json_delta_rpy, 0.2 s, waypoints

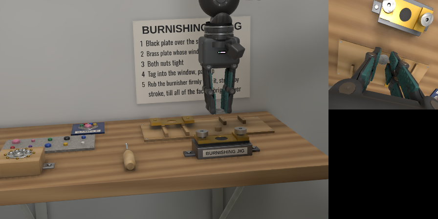R 621 -141 79, 1 1 -100, 49 87 1, 22. Camera -155 589 334, 78 -58 -24, -60 -80 -3

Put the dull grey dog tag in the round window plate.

{"arm": {"position": {"x": -63.8, "y": 48.2, "z": 0.0}, "rotation": {"roll": 0.1, "pitch": 0.1, "yaw": 0.0}, "grip": 0.11}}
